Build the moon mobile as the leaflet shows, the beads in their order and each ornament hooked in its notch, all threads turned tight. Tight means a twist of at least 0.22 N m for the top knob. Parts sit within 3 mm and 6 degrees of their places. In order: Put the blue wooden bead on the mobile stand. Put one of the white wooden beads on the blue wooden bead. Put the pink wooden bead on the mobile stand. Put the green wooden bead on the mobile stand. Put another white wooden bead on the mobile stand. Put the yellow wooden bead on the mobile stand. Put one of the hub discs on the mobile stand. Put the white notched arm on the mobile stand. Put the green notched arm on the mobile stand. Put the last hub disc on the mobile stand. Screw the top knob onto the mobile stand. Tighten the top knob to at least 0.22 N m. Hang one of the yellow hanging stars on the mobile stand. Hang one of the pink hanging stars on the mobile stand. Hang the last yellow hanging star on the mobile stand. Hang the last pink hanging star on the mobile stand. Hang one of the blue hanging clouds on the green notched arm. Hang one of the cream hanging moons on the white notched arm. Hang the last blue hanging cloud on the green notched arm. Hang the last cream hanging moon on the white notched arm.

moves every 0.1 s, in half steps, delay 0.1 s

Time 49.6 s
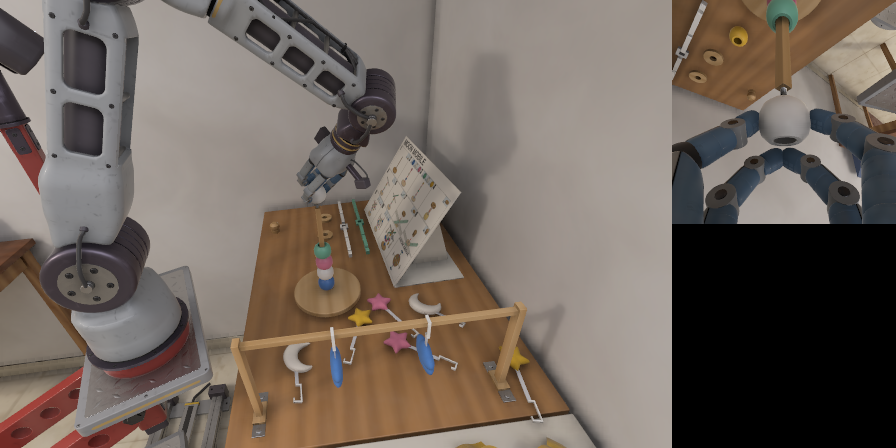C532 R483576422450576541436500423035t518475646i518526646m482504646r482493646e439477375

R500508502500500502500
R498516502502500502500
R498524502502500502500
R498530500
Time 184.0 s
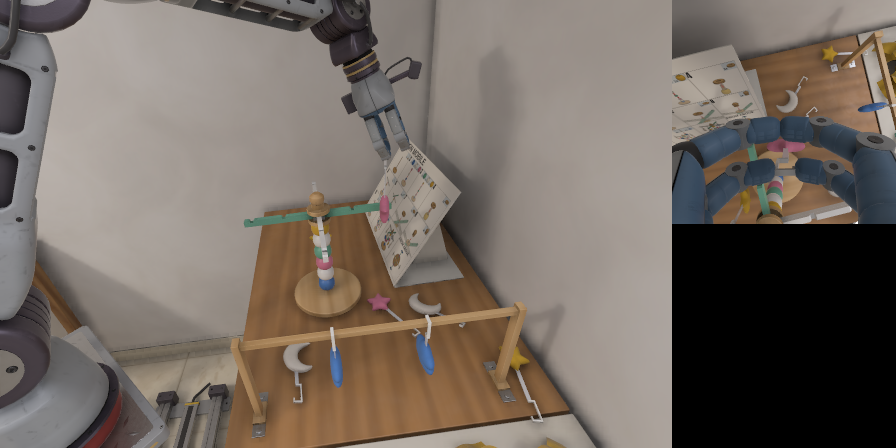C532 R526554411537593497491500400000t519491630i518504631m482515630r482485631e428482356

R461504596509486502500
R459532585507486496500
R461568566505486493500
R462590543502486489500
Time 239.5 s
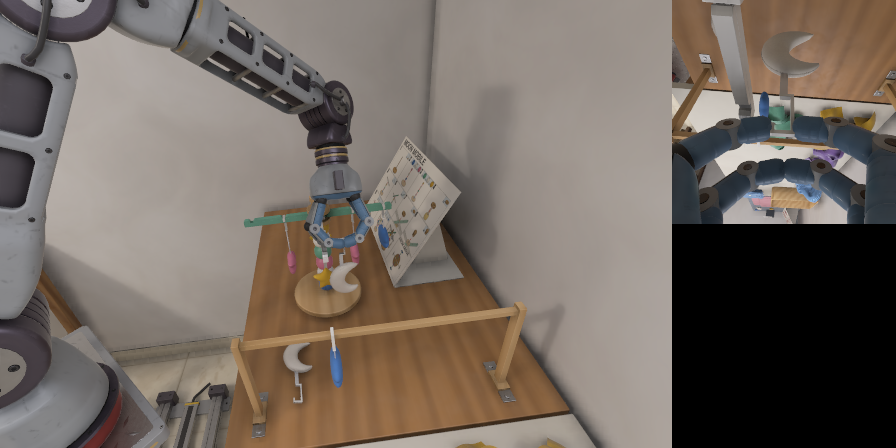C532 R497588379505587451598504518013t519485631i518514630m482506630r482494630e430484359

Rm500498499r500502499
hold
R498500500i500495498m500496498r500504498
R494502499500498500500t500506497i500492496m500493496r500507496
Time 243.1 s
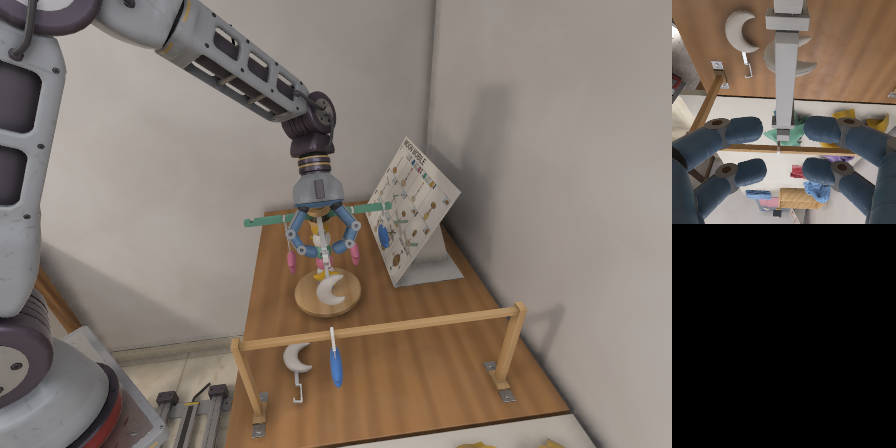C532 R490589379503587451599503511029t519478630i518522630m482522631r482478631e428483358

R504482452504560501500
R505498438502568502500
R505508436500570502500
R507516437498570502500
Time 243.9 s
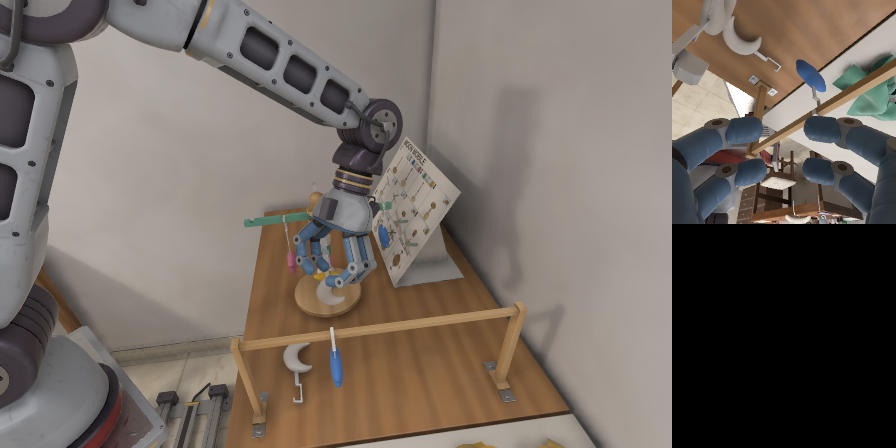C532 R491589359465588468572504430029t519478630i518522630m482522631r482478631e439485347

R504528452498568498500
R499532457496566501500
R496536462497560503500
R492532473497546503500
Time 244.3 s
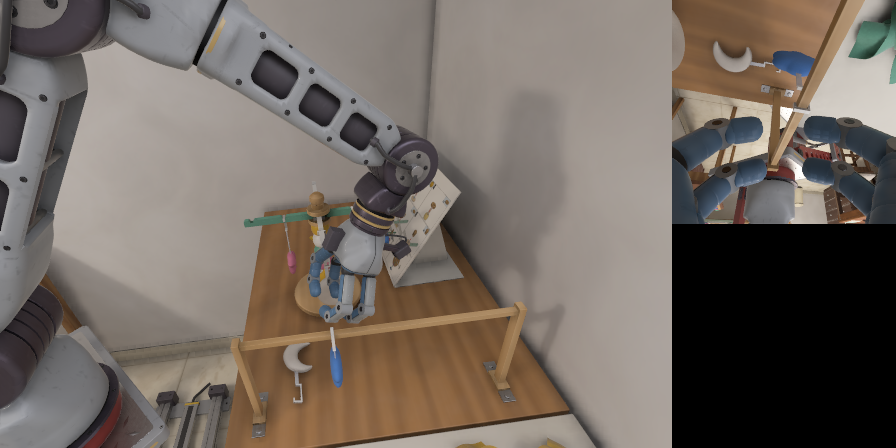C532 R491595349454588487530502405029t519478630i518522630m482522631r482478631e445487339

R492524483497530503500
R494514493498514502500
hold
hold
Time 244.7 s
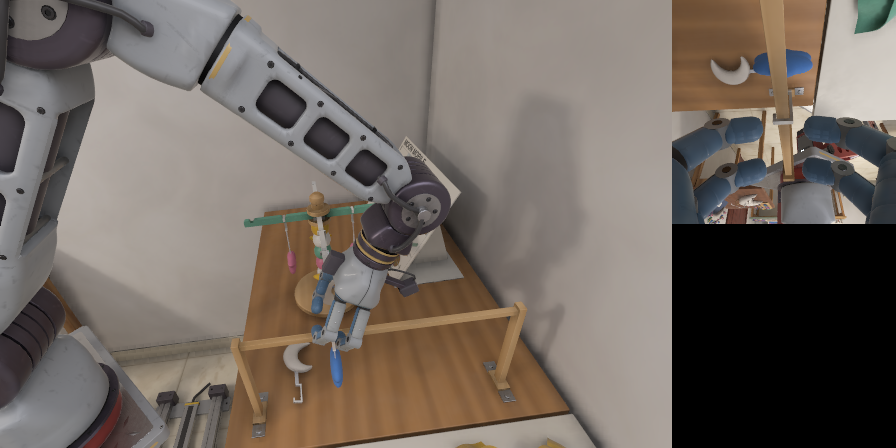C532 R490600346450586497506500400029t519478630i518522630m482522631r482478631e448489335

hold
R498506500500498498500
R494510501500496498500
R490516500500494500500
R487520499t499502500i500499500m500498500r500502500
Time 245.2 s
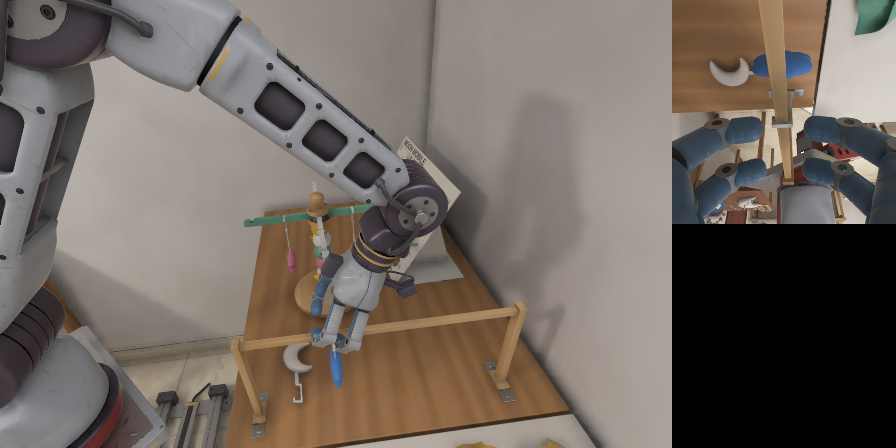C532 R489602346451587497507500400029t519478630i518522630m482522631r482478631e448488335

R487520499500498500500t499505500i500495500m500495500r500505500
R492512500r500505500
R496506501i500495500m500495500r500505500
Rt500502500i500495500m500495500r500505500
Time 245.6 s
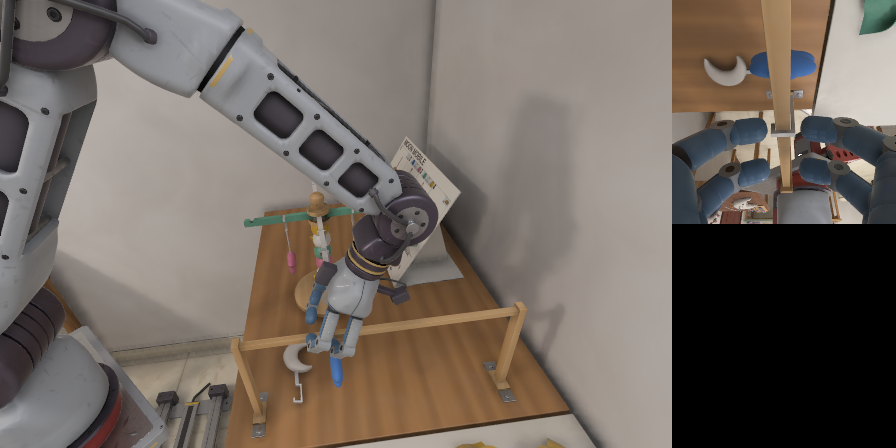C532 R487605346450587496509500400021t518482630i518519630m482518631r482481631e448489336

Rt500502500i500495500m500495500r500505500
Rt500503500i500495500m500495500r500505500
Rt500503500i500500501m500495500r500505500
Rt500499500i500501500m500495500r500505500
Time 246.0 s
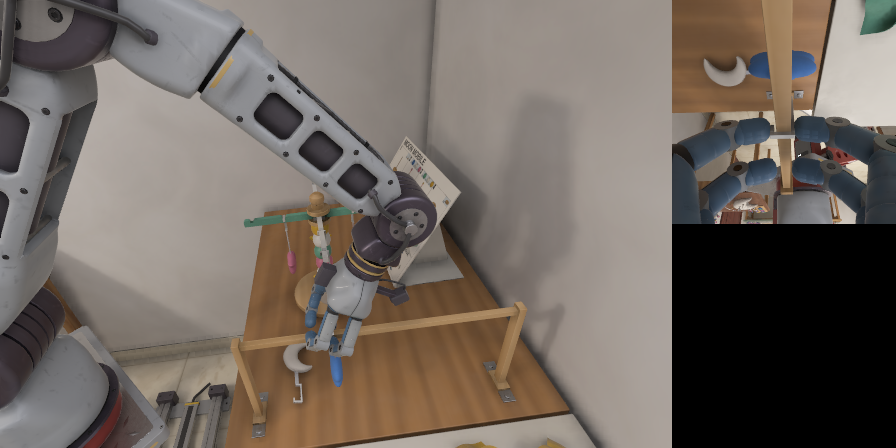C532 R487605346450587496509500400015t518484631i518514631m482512631r482488631e448489336

Rm500495500r500505500
Rm500495500r500505500
Rt500502499i500498499m500499499r500501499
Rt500505499i500494498m500497498r500503498
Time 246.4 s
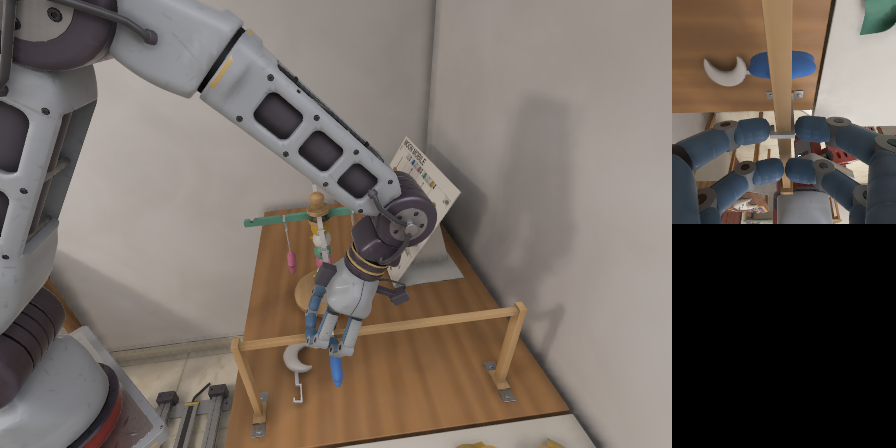C532 R487605346451587496509500400017t518483631i518516631m482507631r482493631e448489336

Rm500497497r500504497
Ri500494498
Rm500497498
Rm500497499
hold
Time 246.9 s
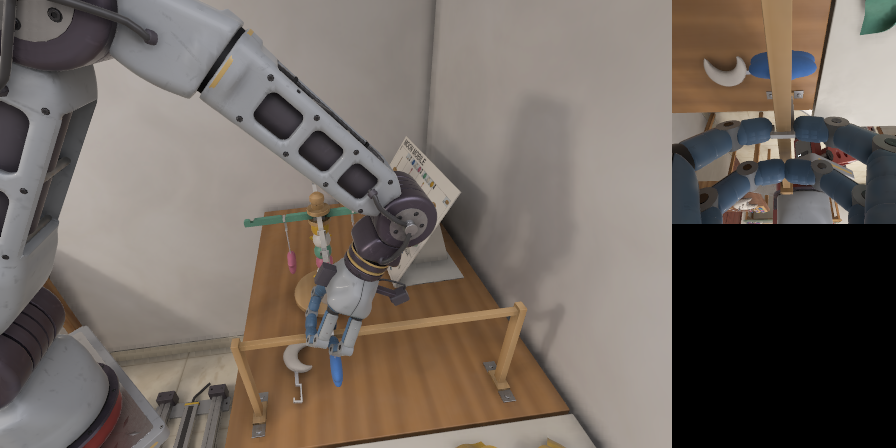C532 R487605346451587496509500400013t518485631i518514631m482506630r482494630e448489336

Rt500504498
hold
R500498500
R500494500
R500488500
R500486498
R501486496
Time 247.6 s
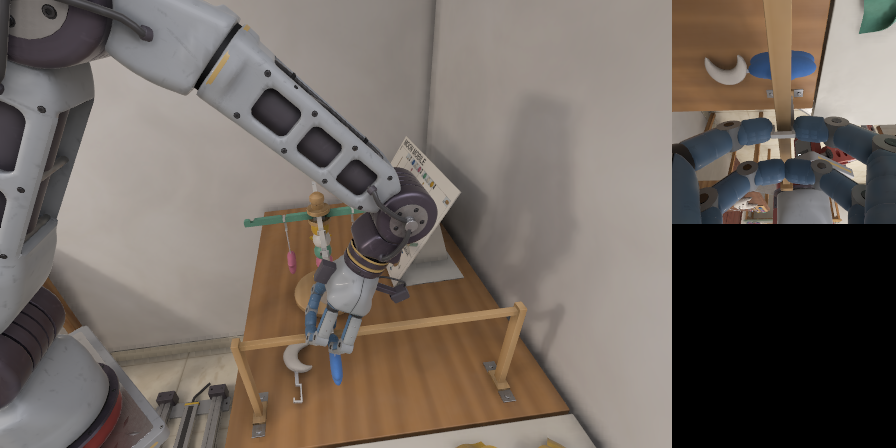C532 R487604346451587496509500400013t518485631i518514631m482506630r482494630e447488335

R500486492
R502490481
R503494469
R503498456500502500500
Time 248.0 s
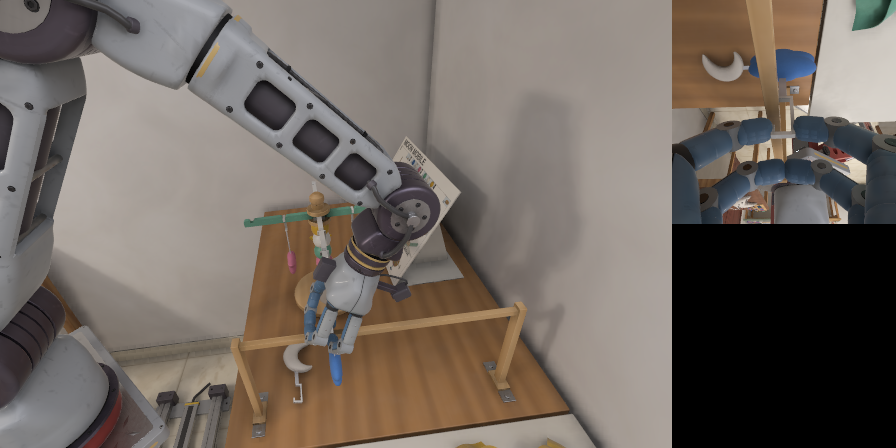C532 R487601342450587496509500400013t518485631i518514631m482506630r482494630e446487333

R502498453
R502500461498502500500
R502500473498502500500
R501500485
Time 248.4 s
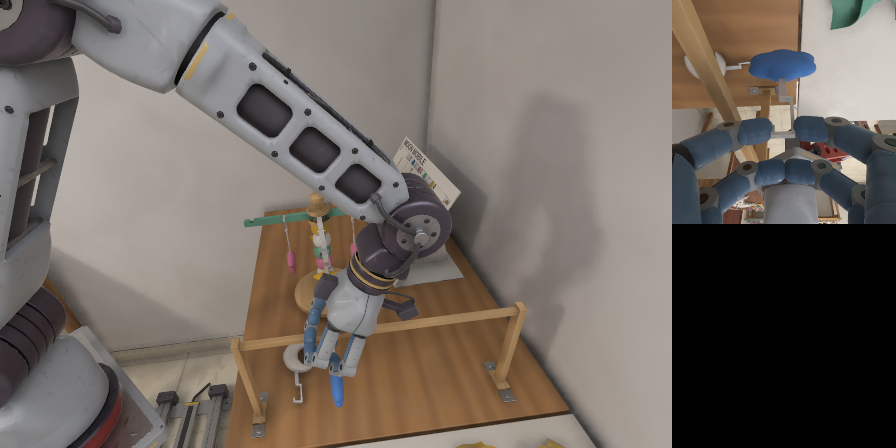C532 R488601334450587496508500400013t518485631i518514631m482506630r482494630e446487330

R501500494
hold
hold
R501484494500498498500i500494497m500496498r500504498
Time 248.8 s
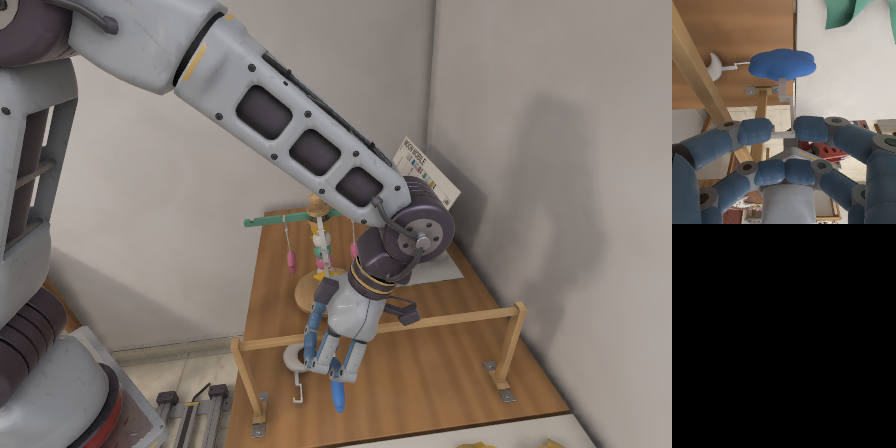C532 R488601333450587496507500400013t518485631i518514631m482506630r482494630e446487329

R499464486500496498500
R496434480501488494500
R492412483500478490500
R485400499501464484500
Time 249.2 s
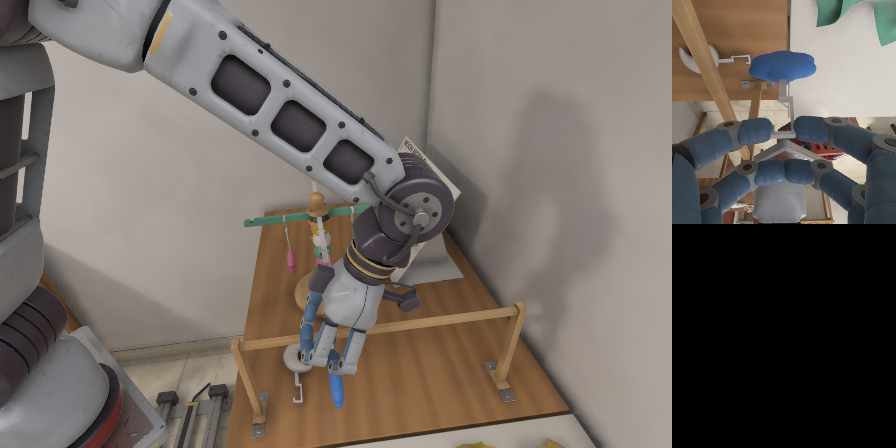C532 R488592330454588493513500401013t518485631i518514631m482506630r482494630e441484328

R480404521500452482500
R474414542500446482500
R472428559499442484500
R471442574499440488500
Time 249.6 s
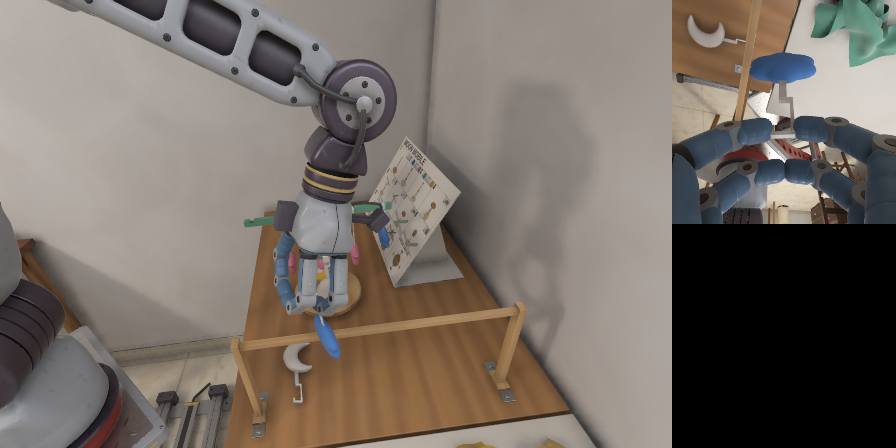C532 R483571337473594479551495414013t518485631i518514631m482506630r482494630e416473331

R471448582500440490500
R470454590503440493500
R468458597505440495500
R469466603508440498500
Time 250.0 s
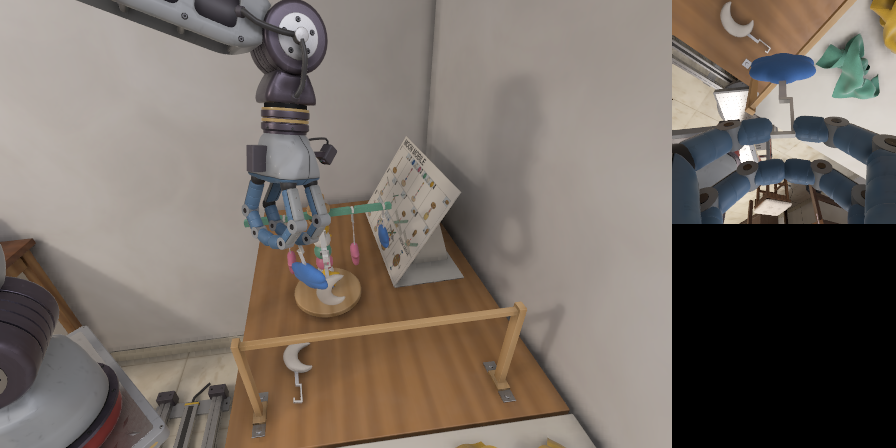C532 R478562352488595471579492439013t518485631i518514631m482506630r482494630e406471333

R468470607508440500500
R469476611511440502500
R469482611513440501500
R470492609513440501500
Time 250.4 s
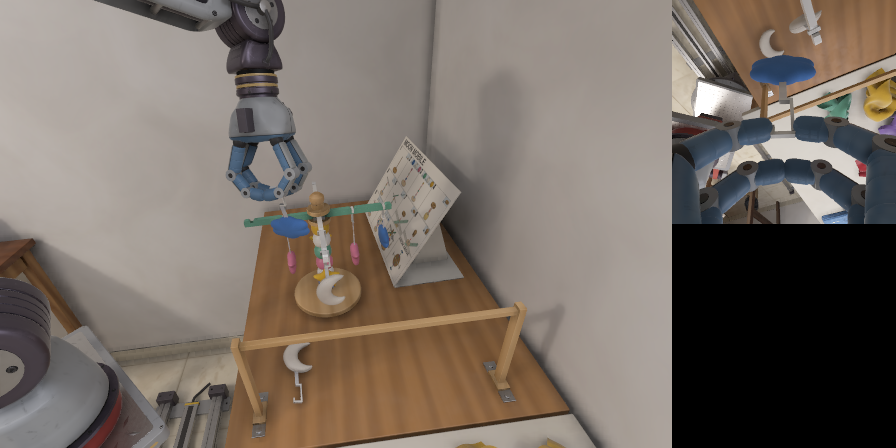C532 R472556375501597475597494478013t518485631i518514631m482506630r482494630e400470335

R470500607513440501500
R471508602512440499500
R472518598510440498500
R471528592507438496500
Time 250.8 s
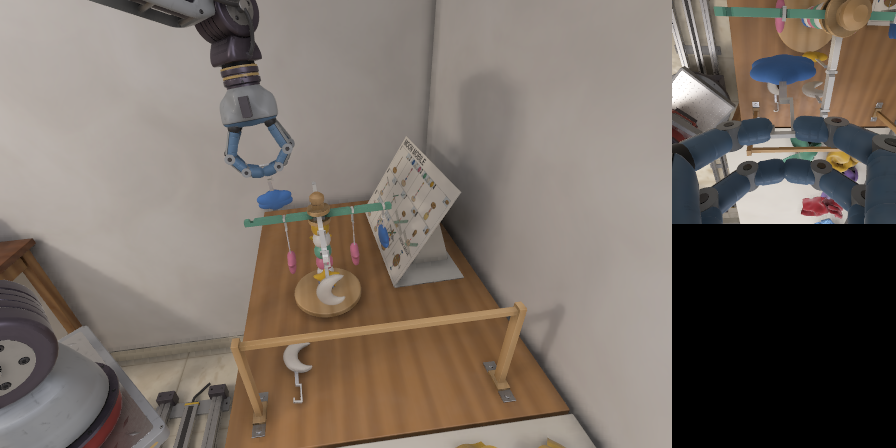C532 R466557397510598484597494522013t518485631i518514631m482506630r482494630e399470338

R471536584507438494500
R471544576504440491500
R474552569501440487500
R474556561497440486500
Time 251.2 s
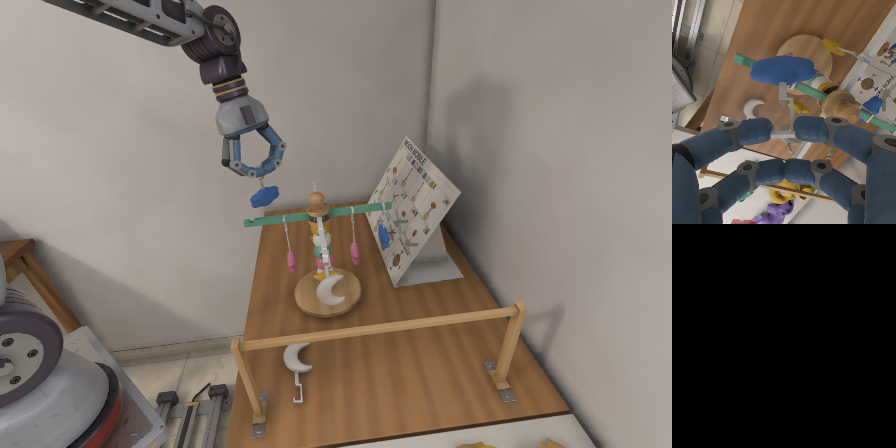C532 R460565414520598493578488561013t518485631i518514631m482506630r482494630e399471343

R474556553495442485500
R477560544492442483500
R477558534490442484500
R479554519486444483500
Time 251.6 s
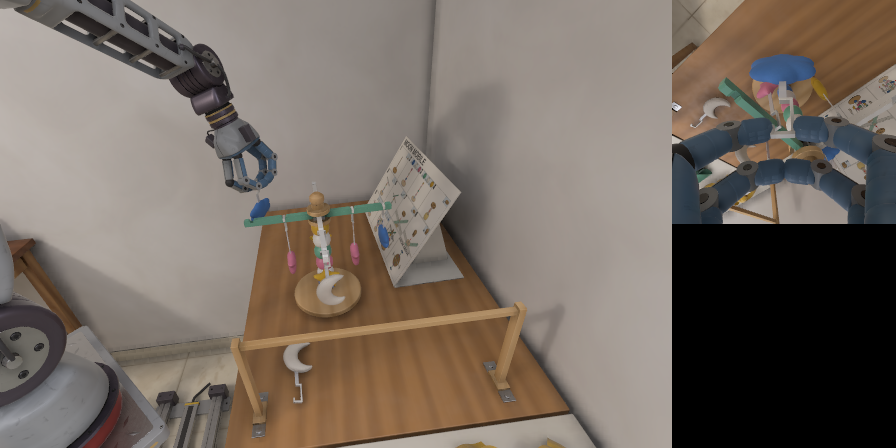C532 R455576425533595500544485589013t518485631i518514631m482506630r482494630e399472349

R483550508484446481500
R490542490483448479500
R493534477482452481500
R496520474484464485500
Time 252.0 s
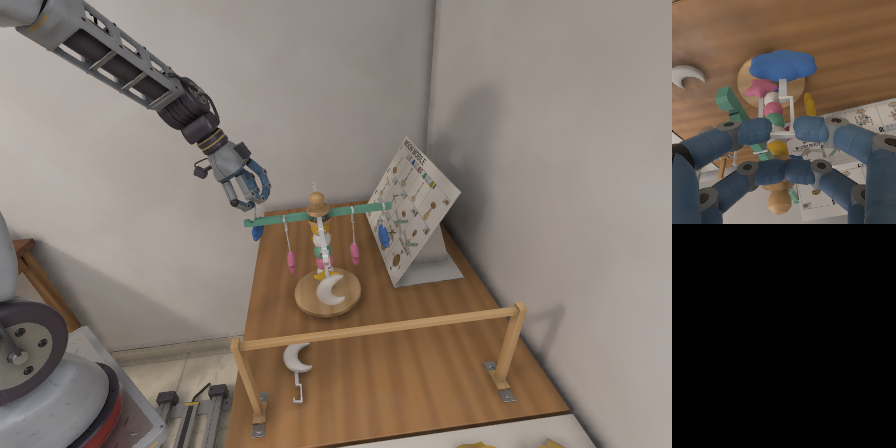C532 R453586425545589503505493600013t518485631i518514631m482506630r482494630e398473353

R500510480490476490500
R501504487
R501502494
hold
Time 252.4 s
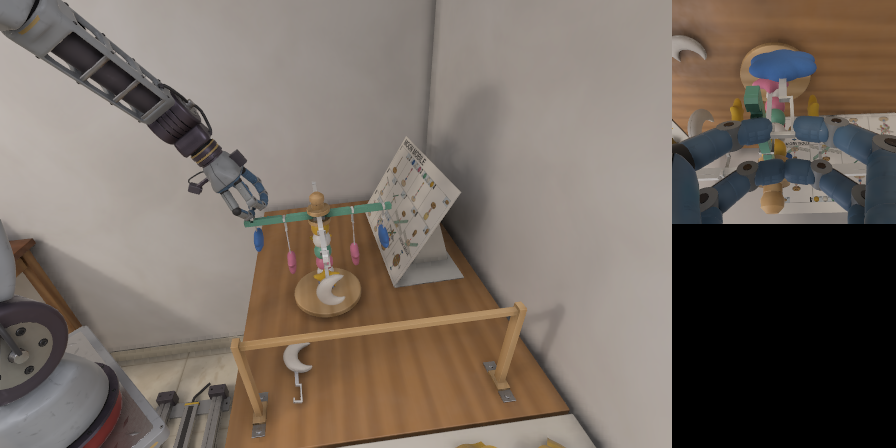C532 R452588422549587505490500600013t518485631i518514631m482506630r482494630e397473351

Rt501505497i500494498
Rt501506497i500492497m500494497r500506497
R501500494t500510494i500486493m500488493r500512493
R501502487498502498500t500514491i500479487m500483487r500518487
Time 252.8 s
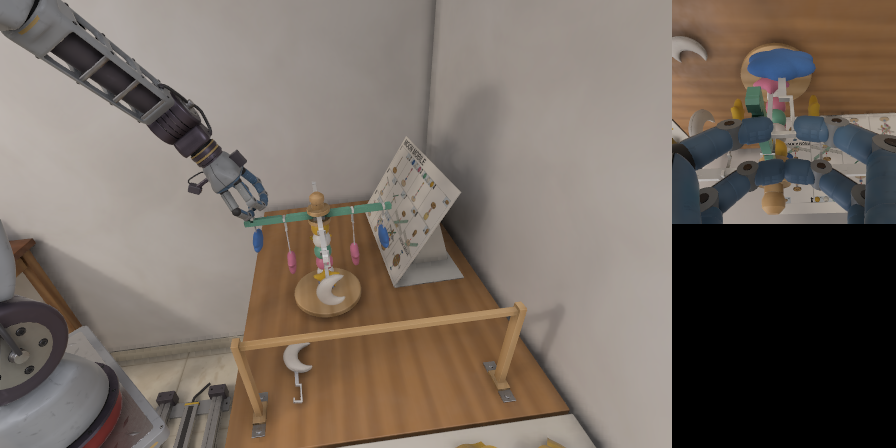C532 R452588422549587505490500600013t519486630i518514631m482506630r482494630e397473351

R502502479m500482487
R502504479t500514492i500478487m500481487r500519487
R502506481m500482488r500518488
R502512489i500478486
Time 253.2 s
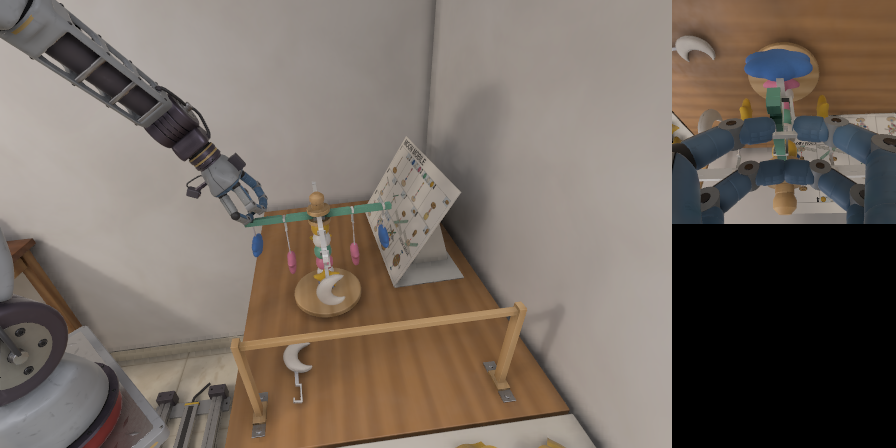C532 R453589417550587504491501600011t519487629i518514631m482505629r482495629e396472350

R501514494
R500518498
R500516500
R500514500t500510494i500482490m500486491r500514491
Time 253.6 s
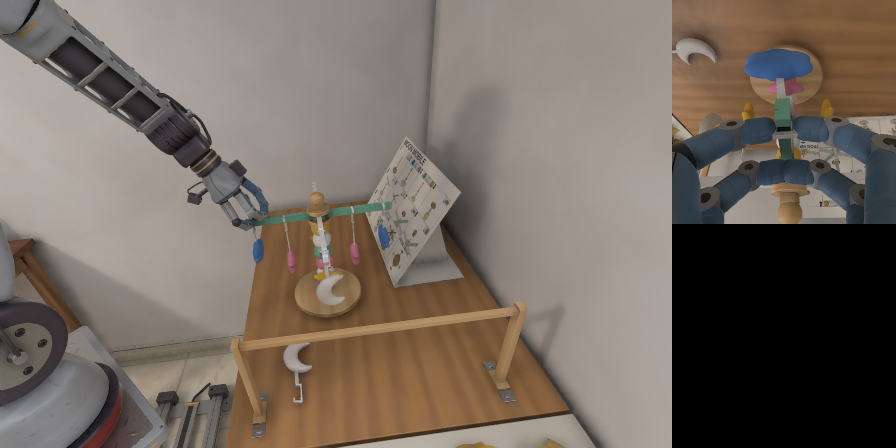C532 R453593416550587503491501600011t518487630i518514631m482505629r482495629e397473351

Rt500503498i500493497m500495497r500505497
Rt500499500i500499500m500499500r500501500
Ri500501500m500501500r500499500
hold
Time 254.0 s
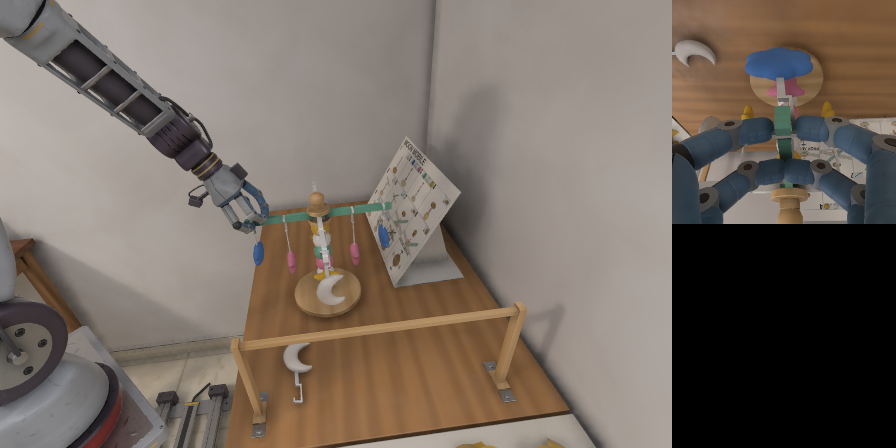C532 R453593416550587504491501600014t518486630i518515632m482506630r482494630e397473352

Rt500500499i500501499m500501499r500499499
Rt500497499i500502499m500502499r500498499
Rt500493501i500506499m500508500r500492500
Rt500490501i500509499m500513501r500486501
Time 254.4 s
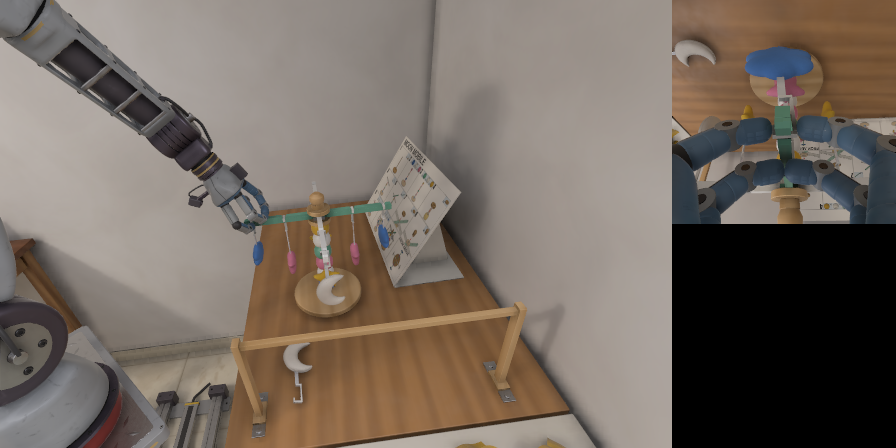C532 R453593416550587504491501600018t518484629i518517631m482508629r482492629e397473352

Rt500494501i500506500m500512501
Rt500498500i500502500m500508501
Rt500502500i500498500
Ri500498500m500502500
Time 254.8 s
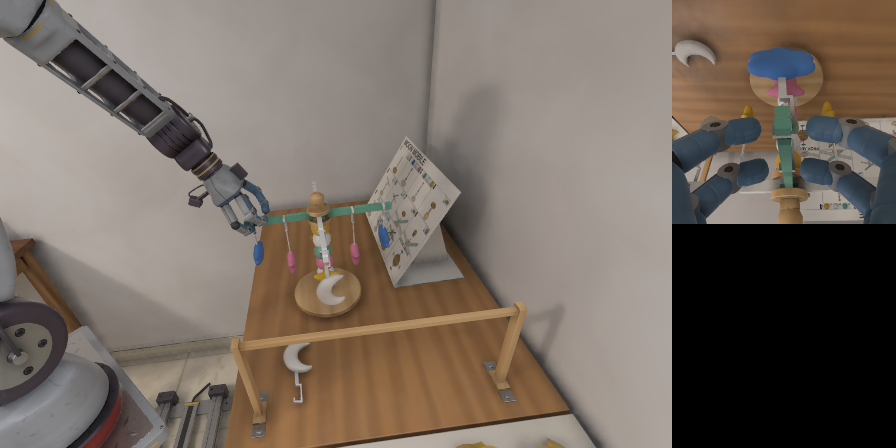C532 R453593416550587504491501600031t518477631i518524631m482520630r482479631e397473352

Rt500501500r500499500
Rm500501500
hold
hold
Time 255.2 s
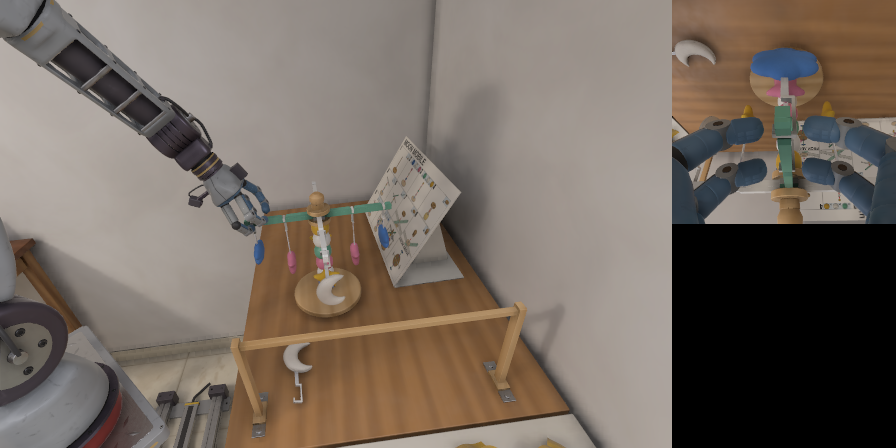C532 R453593416550587504491501600028t518478631i518522631m482522630r482478631e397473352

hold
hold
R496492499
R491482496500504500500
R488470482502514502500
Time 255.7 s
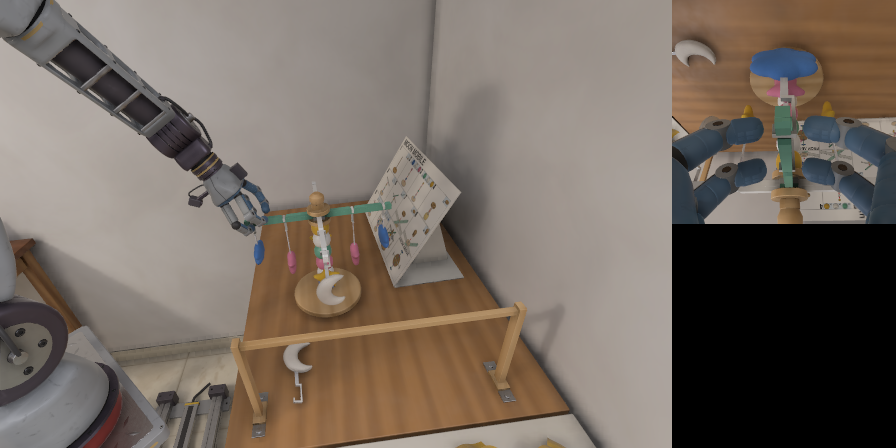C532 R453593416550587503491501600028t518478631i518522631m482522630r482478631e397473351

R490464461503524503500t500502500i500498500m500498500r500502500
R500472433505540505500t500501500i500499500m500499500r500501500
R514490411506552507500t500505498i500493497m500493497r500508497
R528520400505560505500t500501500i500499500m500499500r500501500
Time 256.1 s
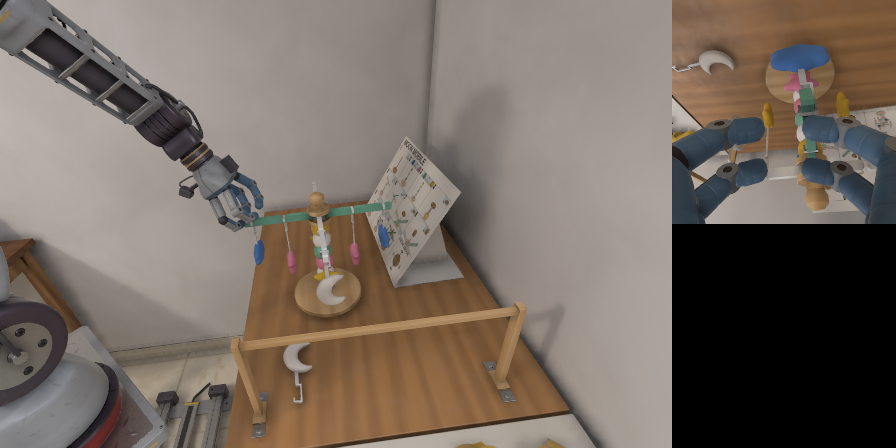C532 R451587406548588496513498599026t518479630i518521631m482521630r482479631e394470341

R533546397505562505500i500498499m500498499r500502499
R535568405505562505500t500505498i500491496m500491497r500509496
R534580413505560505500t500500501i500500501m500500501r500500501
R534592421503560505500t500502500i500498500m500498500r500502500
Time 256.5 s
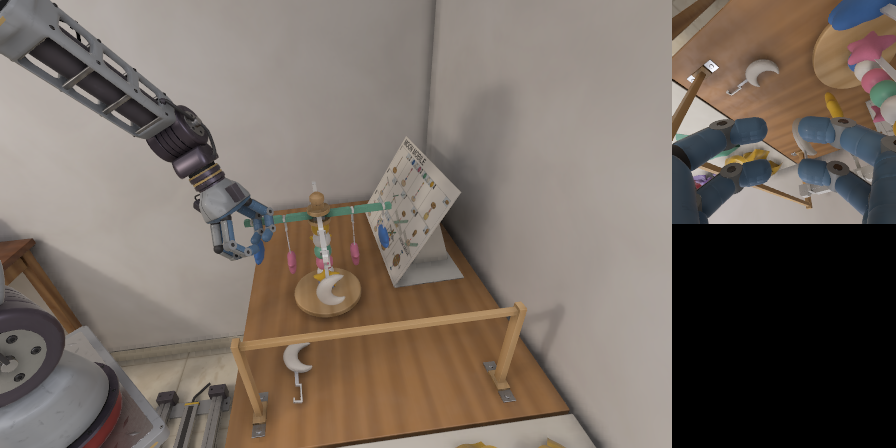C532 R457595387540590482550495587019t518482630i518517629m482517629r482483629e398471342

R531596426501558506500t500498502i500504503m500504503r500495503
R530600430499556504500
R530602432497554503500
R532602432495552503500
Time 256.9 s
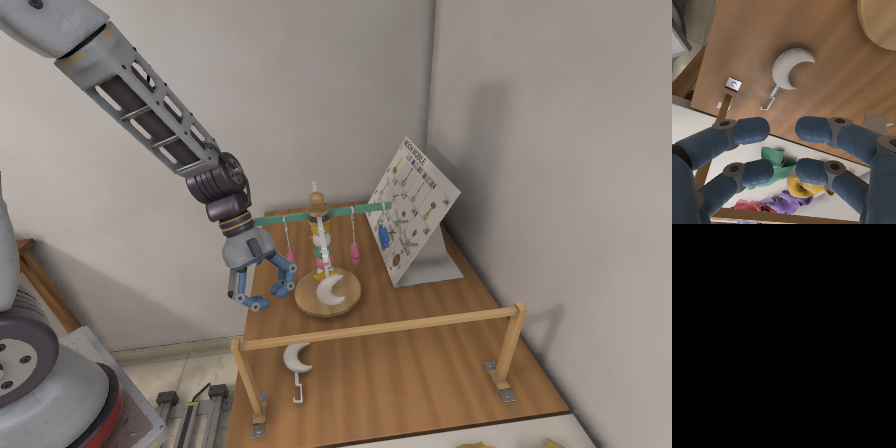C532 R463615371526592469581497558019t518482631i518517630m482517630r482483630e414477354

R531602434494550501500i500501500
R527600443494542499500
R521594455494534499500
R514572470496522499500
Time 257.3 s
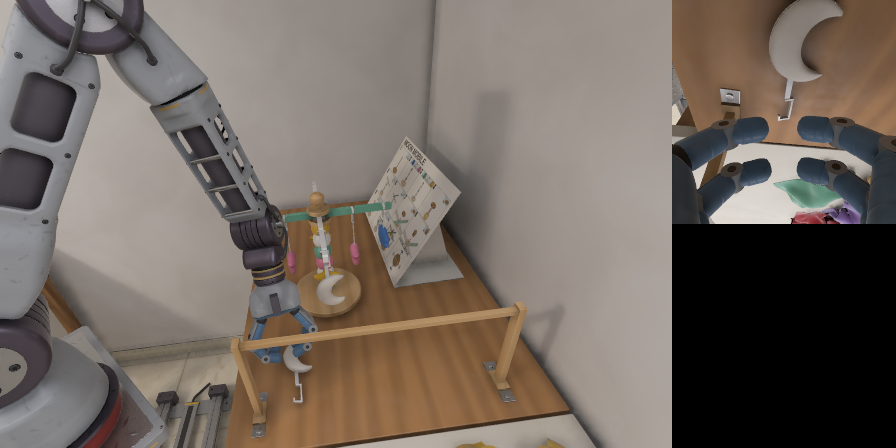C532 R469636357511590459596500526020t518482631i518518631m482517631r482482631e438490364

R509548484496514499500
R503524493
hold
hold
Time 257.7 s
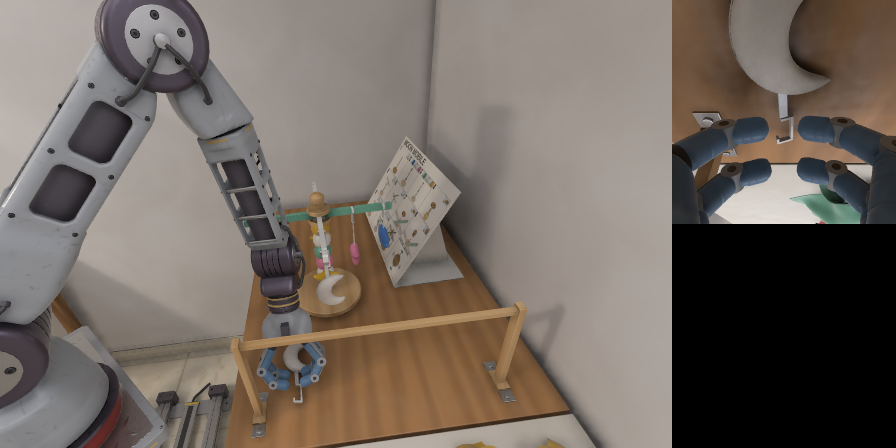C532 R471647353506589455599500514020t518482631i518518631m482517631r482482631e449500368

hold
R500504502
R500510502
R500516502502500500500
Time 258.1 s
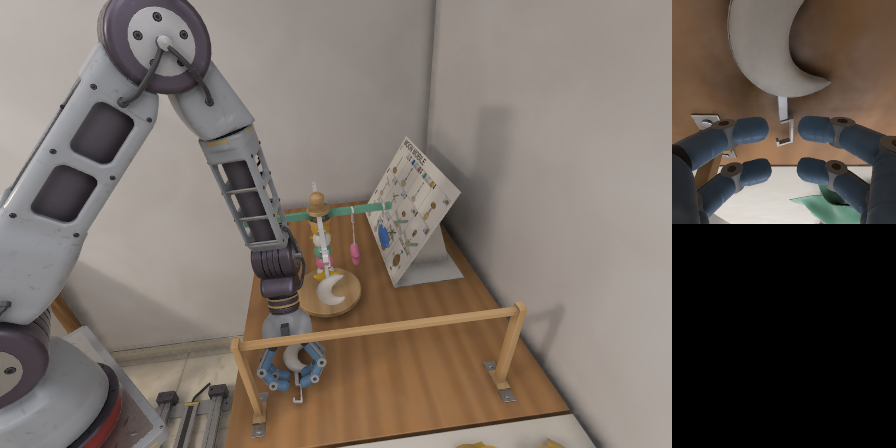C532 R471648353506589455599500515020t518482631i518518631m482517631r482482631e449500368

R500520500t500502500i500498500m500498500r500502500
R500520500t500506500i500495500m500495500r500505500
R500514500m500495500r500505500
Ri500495500m500495500r500505500
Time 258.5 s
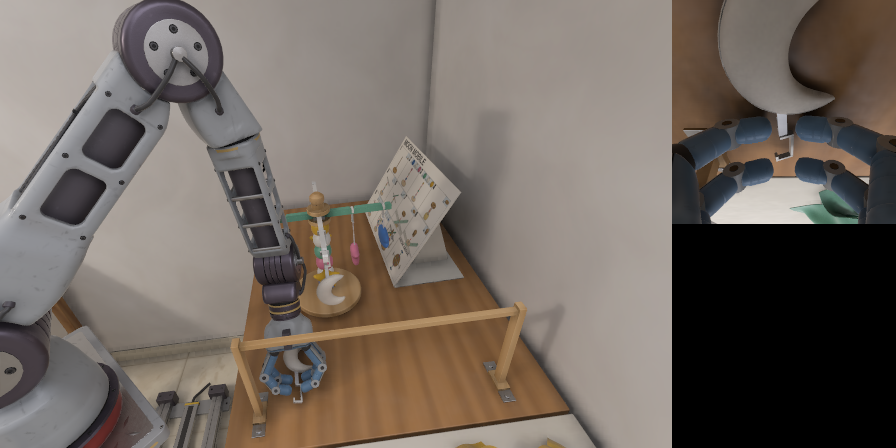C532 R471652353507589455599500514014t518485631i518515631m482515631r482484631e451503369

Rt500503500i500495500m500495500r500505500
R500502500t500503500i500495500m500495500r500505500
Rt500504500i500495500m500495500r500505500
Rt500499500i500498500m500495500r500505500
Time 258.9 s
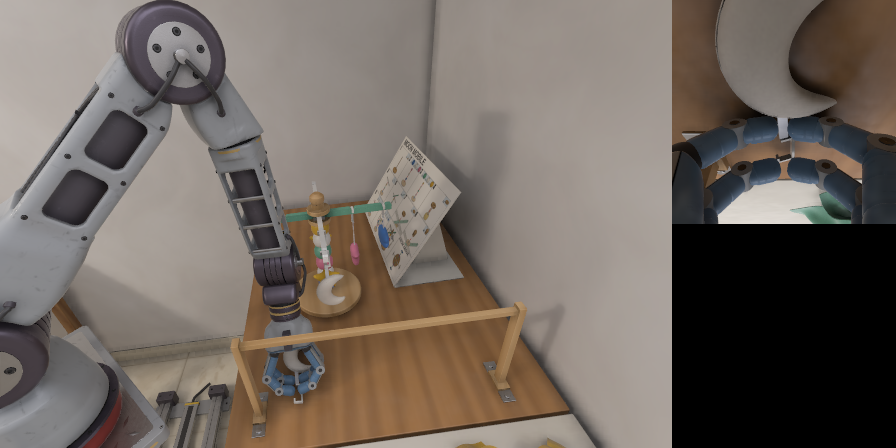C532 R471652353507589456599500515005t518489631i518510631m482509631r482490631e452504370

R500500500t500499499m500498499
Rt500501498i500496497m500497498r500503498
Rt500505497i500493496m500495496r500505496
Ri500493496m500494496r500505496
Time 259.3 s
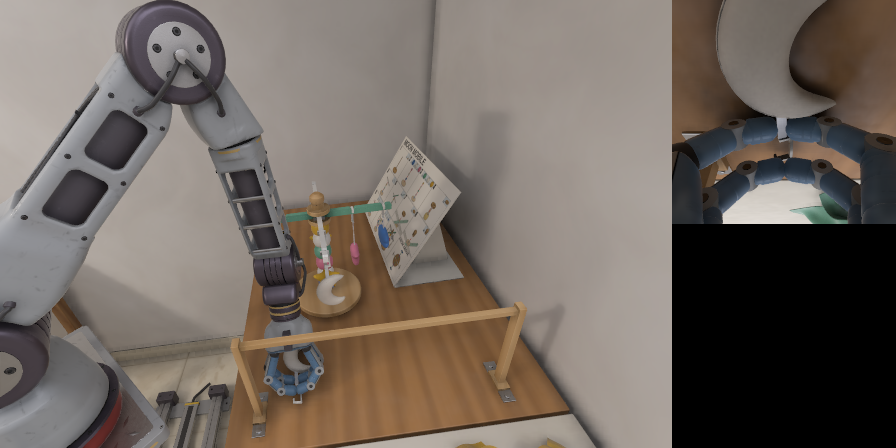C532 R471652353507589456599500515004t518489630i518509630m482507630r482493631e452504370

R500500508t500503499i500497498m500497498r500502498
R498500519t500502499i500498499m500498499r500501499
R497500533
R495500544
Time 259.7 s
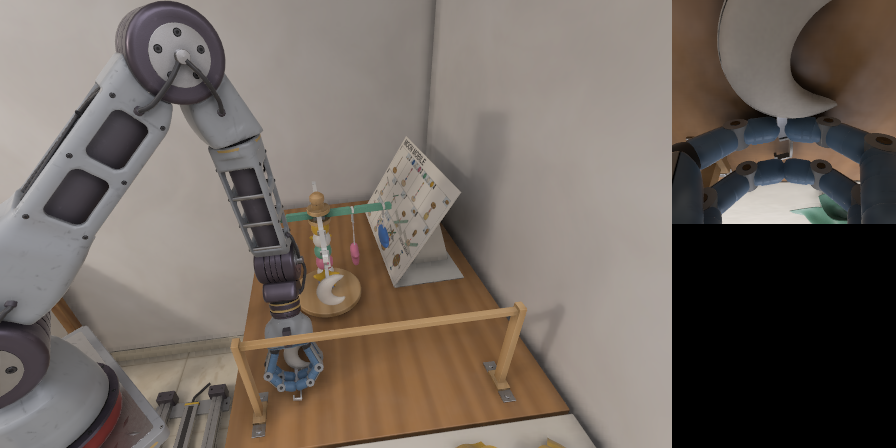C532 R471652356507589456599500514003t518490630i518509630m482506630r482493630e451504371

R495500552
R496500550
R498500539
R497500525t500501499
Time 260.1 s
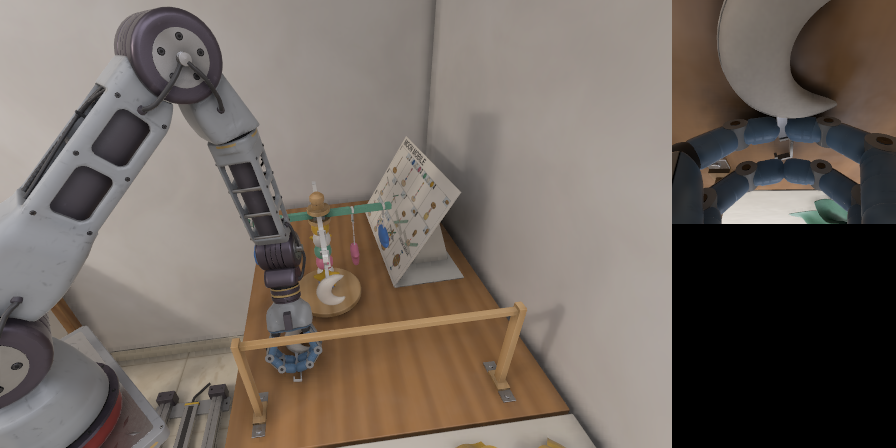C532 R470652366507589455599500515003t518490630i518509630m482506630r482493630e448505377

R499500513t500501500i500499500m500499500r500501500
Rt500499500i500501500m500501500r500499500
hold
Rt500499500i500501500m500501500r500499500
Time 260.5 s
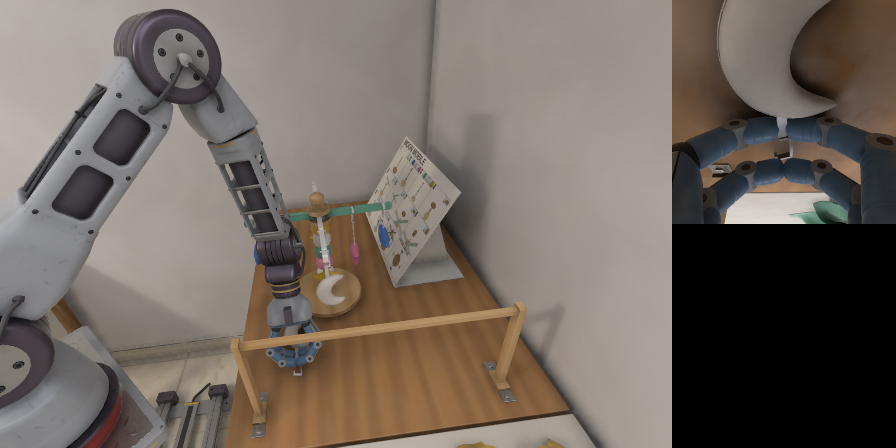C532 R470652368507589455599500515005t518489631i518510631m482507630r482492630e447505378

Rt500499500i500501500m500501500r500499500
Rt500497500i500503500m500503500r500497500
Rt500494500i500507500m500509500r500492500
Rt500491500i500510500m500512500r500489500
Rt500492501i500509500m500512501r500489501
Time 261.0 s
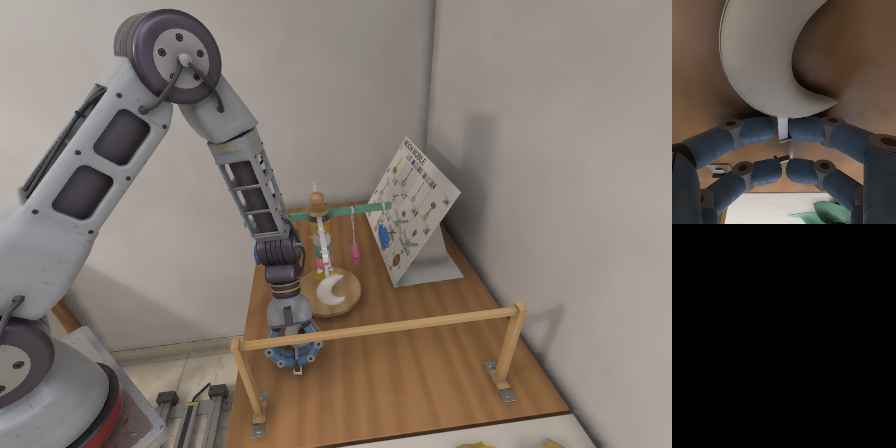C532 R470652368507589456599500515012t518485631i518513631m482510630r482489630e447505378

Rt500496500
Rt500498501
Rt500499500
Rr500499500
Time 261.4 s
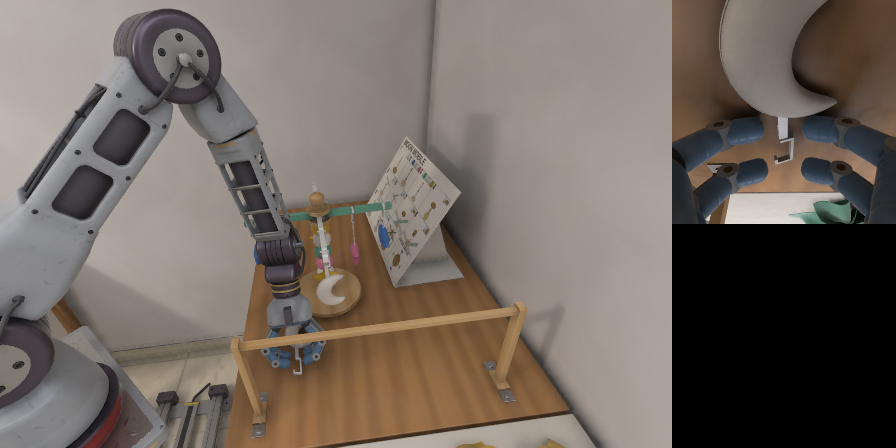C532 R470652368507589456599500515028t518478631i518522631m482522631r482479631e447505378

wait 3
R500492500
R501482496502500502500
R501470485511498506500
R504468471522498509500
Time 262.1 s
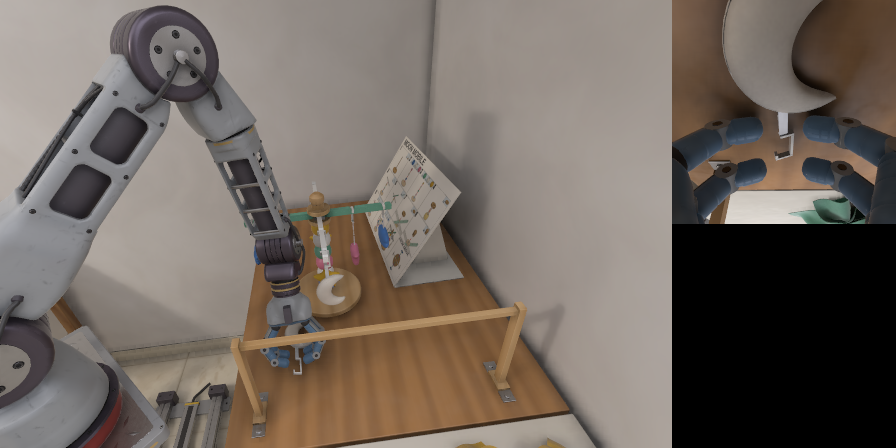C532 R470651368506590456599500514028t518478631i518522631m482522631r482478631e446504377

R505480456532500514500
R508498449536502515500
R507510458531504512500
R506516472522506508500
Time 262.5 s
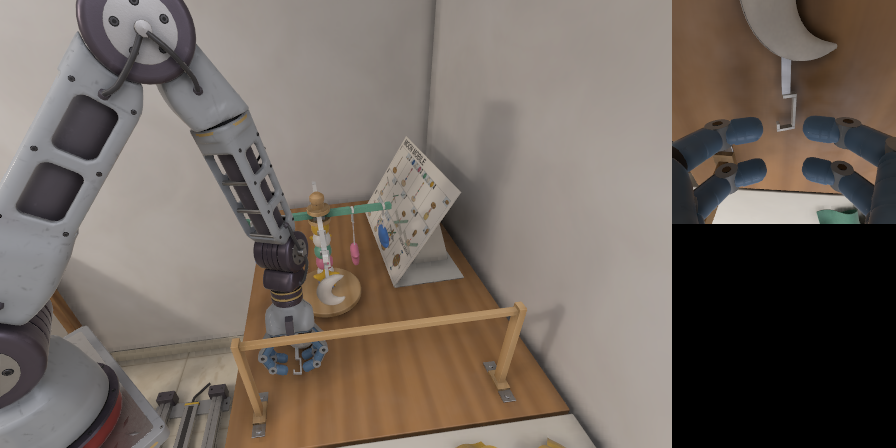C532 R470647359497598478599506515028t518478631i518522631m482522631r482478631e449496358

R503514487
R501506496504500501500
hold
hold
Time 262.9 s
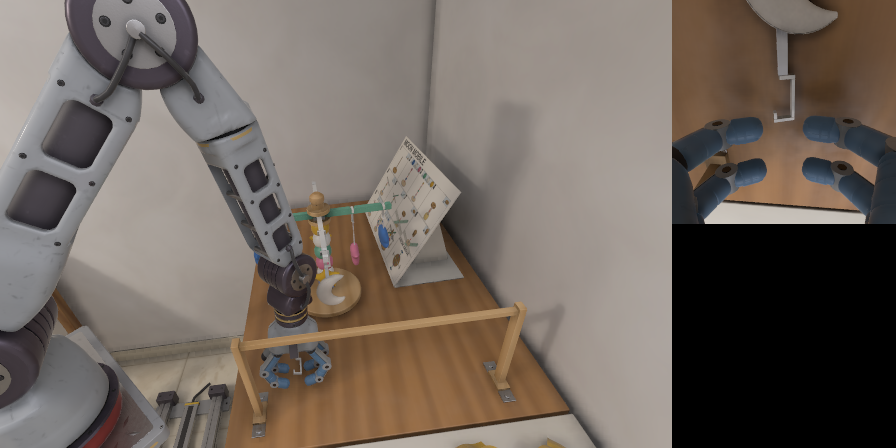C532 R471649357494599485599508514028t518478631i518522631m482522631r482478631e452496355

R500504500
R498510498500502500500
R498518498
R498522500t500502500i500498500m500498500r500502500
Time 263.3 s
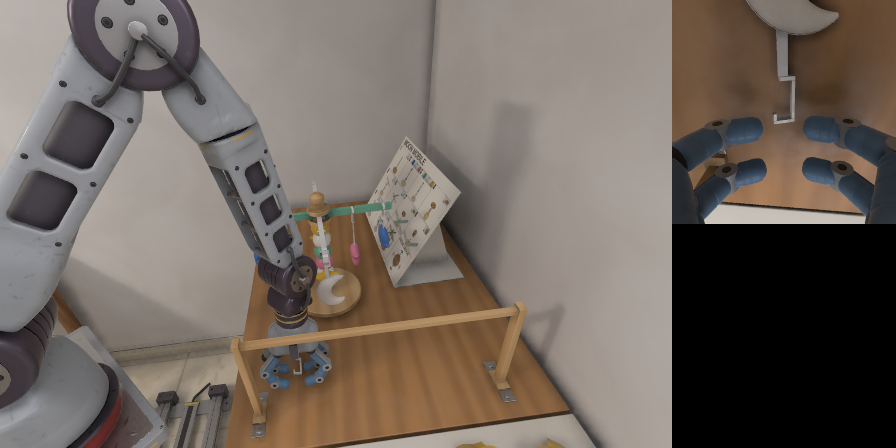C532 R471650357494599485599508514028t518478631i518522631m482522631r482478631e452497355

R500520500t500506500i500495500m500495500r500505500
R500514500m500495500r500505500
R500506500i500495500m500495500r500505500
Rt500502500i500495501m500495500r500505500
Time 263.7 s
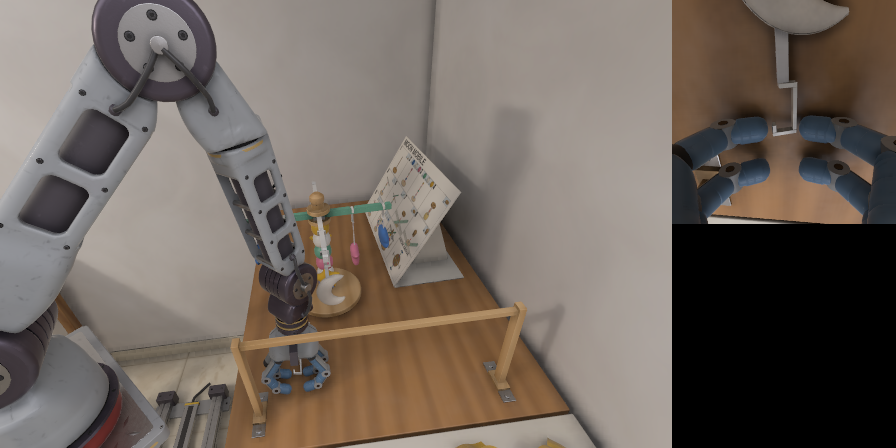C532 R471654357494599486599508513020t518482631i518518630m482518631r482481631e455500357

R498502500498500500500t500502500i500496501m500495500r500505500
Rt500498500i500500501m500495500r500505500
R500502500i500501500m500495500r500505500
Rm500495500r500505500
